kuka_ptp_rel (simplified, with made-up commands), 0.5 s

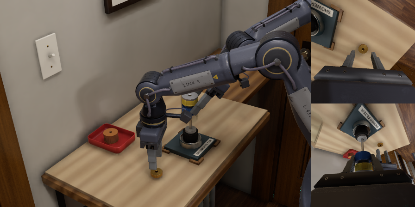R joints -38 30 0 93 -23 30 9, 509 103 1017, 48 43 -77, -66 75 0, 45. L joints -25 40 -45 75 8 70 0, 545 274 931, 0 0 -100, -24 97 0, 48. Torso joints 436. Camera 92 1058 1627, 43 -76 -50, -88 -47 -5

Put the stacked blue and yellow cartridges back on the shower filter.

R: PTP_REL {A1 -0.36, A2 3.04, A3 -2.66, A4 4.58, A5 -1.95, A6 -7.92, A7 2.16}
R: GRIP(41.1)
